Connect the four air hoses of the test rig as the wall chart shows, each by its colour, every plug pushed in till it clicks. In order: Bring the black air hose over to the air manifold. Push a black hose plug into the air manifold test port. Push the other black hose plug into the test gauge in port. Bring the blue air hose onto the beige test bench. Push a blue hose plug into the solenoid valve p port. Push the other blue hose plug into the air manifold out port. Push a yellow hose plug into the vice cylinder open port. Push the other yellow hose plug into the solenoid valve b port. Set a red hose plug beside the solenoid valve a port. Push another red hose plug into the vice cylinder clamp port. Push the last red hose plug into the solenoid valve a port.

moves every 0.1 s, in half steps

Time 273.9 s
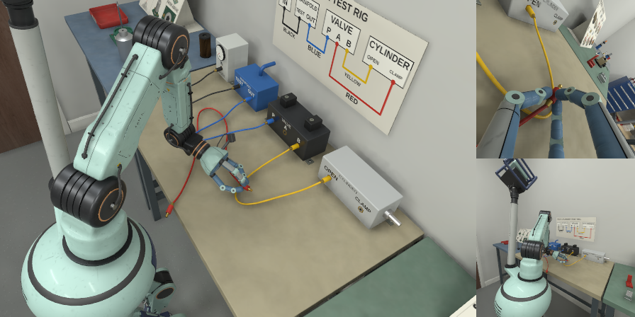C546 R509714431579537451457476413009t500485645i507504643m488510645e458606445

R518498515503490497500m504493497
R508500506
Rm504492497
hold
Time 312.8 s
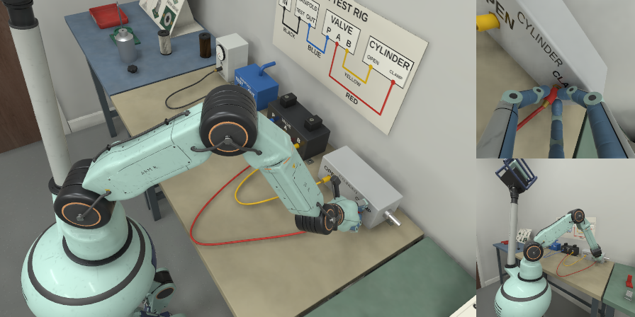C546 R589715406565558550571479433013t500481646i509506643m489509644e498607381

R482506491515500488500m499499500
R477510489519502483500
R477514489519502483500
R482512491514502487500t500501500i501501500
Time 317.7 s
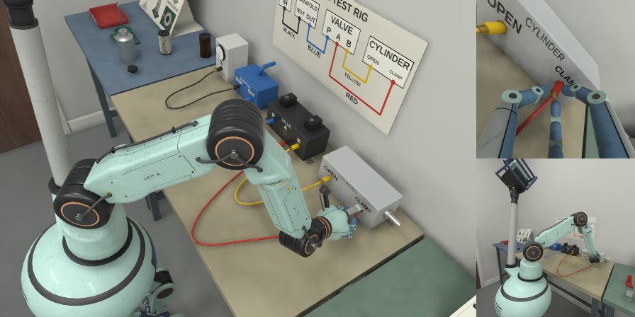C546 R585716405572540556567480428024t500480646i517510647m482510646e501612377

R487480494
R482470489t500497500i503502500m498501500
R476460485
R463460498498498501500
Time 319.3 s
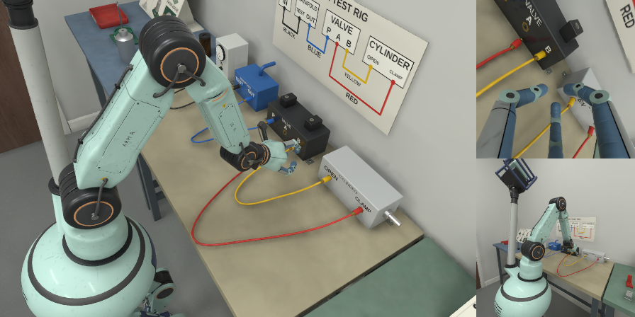C546 R542702450564558550575467442029t500477646i520512647m481511646e471585403

R450528589488492502500
R453532584489494504500
R457536572489496504500
R465534557491496503500
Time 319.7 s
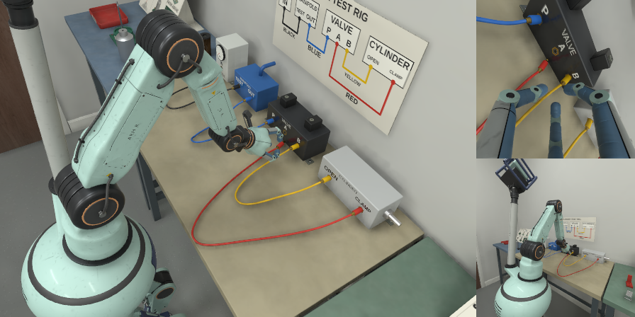C546 R532709467561563547578463449029t500477646i520512647m481511646e469589415

R474530541494496502500
R483520525496498501500
R493510511
R498502505
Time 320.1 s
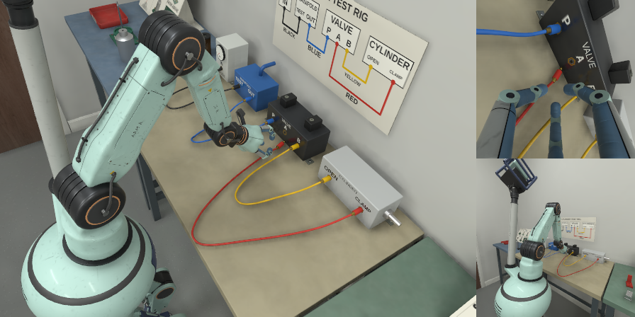C546 R528714473560566546579462451029t500477646i520512647m481511646e469592420

hold
hold
hold
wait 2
R517504513500496500500
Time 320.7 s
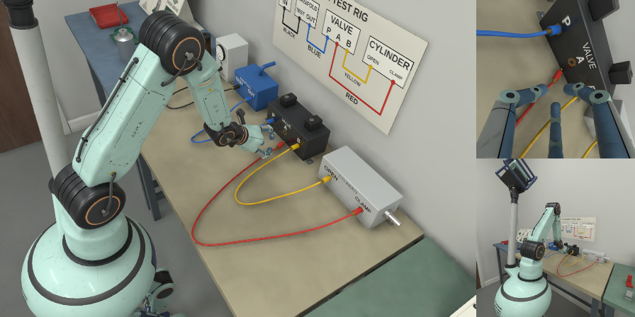C546 R528714474560566546579462452029t500477646i520512647m481511646e469592420

R533510527500492500500
R542516536500482500500
R545518537499476498500
R535524528500480500500
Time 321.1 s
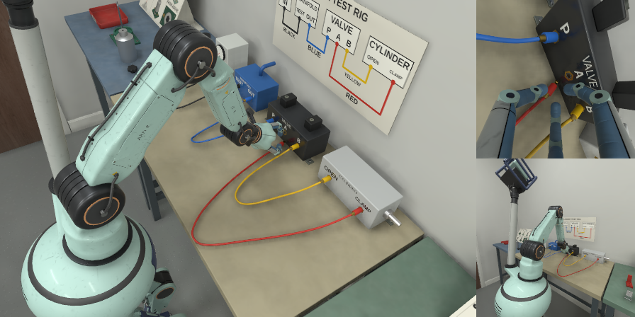C546 R536717481554566552584462461029t500477646i520512647m481511646e475597422

R522528520500488500500
R513526508500494500500
R510522499
R507520495
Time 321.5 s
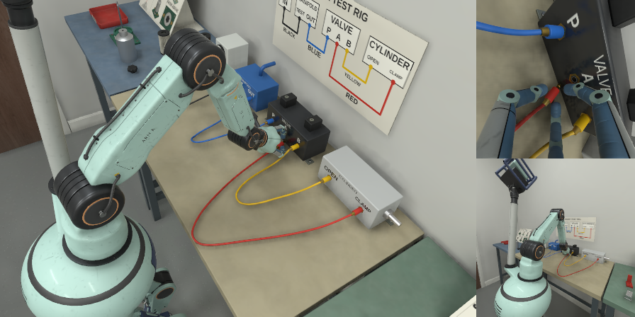C546 R540723483551566555586462466029t500477646i520512647m481512646e479602423

R505518496t500504500i497498500m502498500
R503516497t500503499i496497498m503497499
R501514497t500506498i492495496m506495497
R502512499t500506497i489494495m508493496
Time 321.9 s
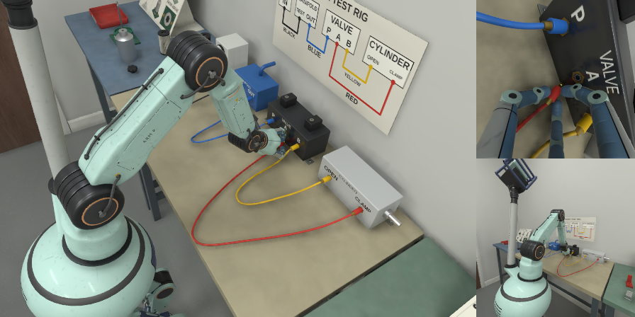C546 R540724483551566555586462466016t500483644i514508644m488510644e480604424

R502512499t500506498
Rt500504499
Rt500504499i497498499m504494497
Rm504493497
Rt500504499
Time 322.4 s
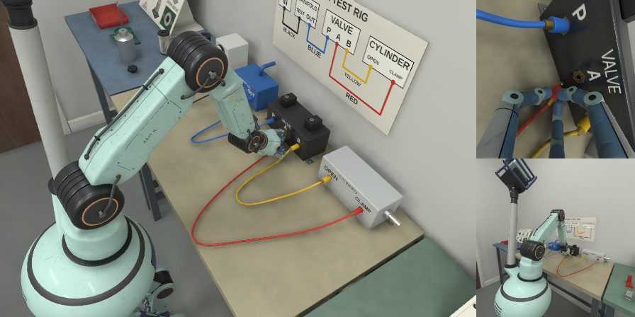C546 R540724483551566555586462466010t500485644i509505642m490510644e480604424

Rt500505499i496498499m506492497
R502504499504500499500t500506498i495497498m506492496
R500498500507500495500m507491496
R498498501512498492500t500507497i495497497m507491495
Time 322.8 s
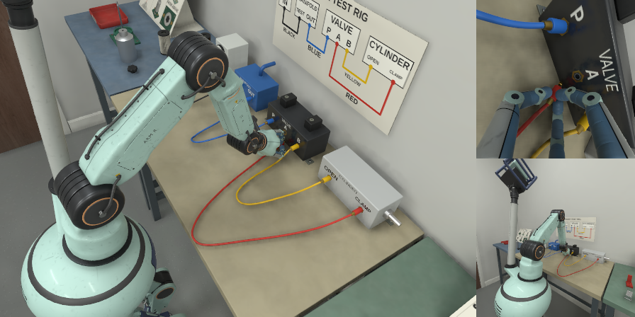C546 R540724482553563557585461465008t500485645i507504642m491510644e480604424

R497498499518498485500
R497500497521500482500
R495500498521500482500
R493498498518498483500
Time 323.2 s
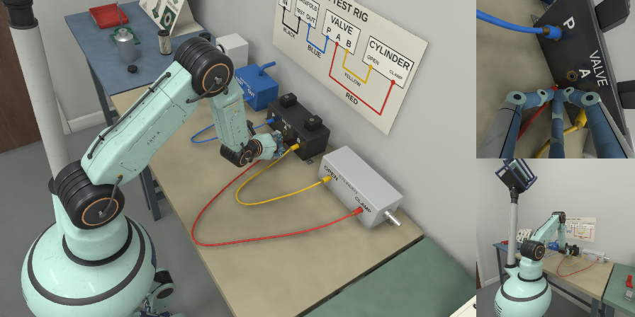C546 R539722482560547565580455459001t500490643i506502641m494507643e483608425

R493498498516498486500t500504499i497499500m504494497
R491494499512500492500
R489490499507500495500t500498504i504504506m496499504
R491490499t500499503i503504505
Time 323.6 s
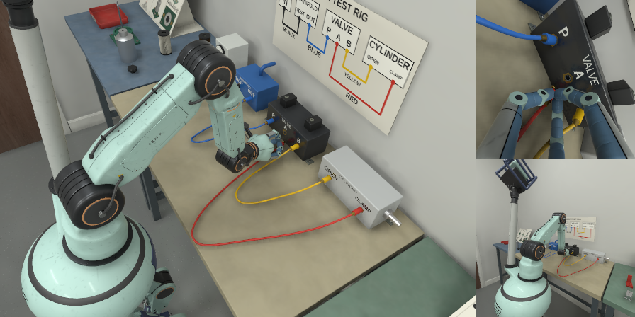C546 R538720482562540568577454457003t500489645i507503644m493507645e484610426

R494494500t500501502i502502504m498498503
Rt500504500i498499501m501497501
Rt500505500i496498500m503497500
Rt500505500i496498500m504497500
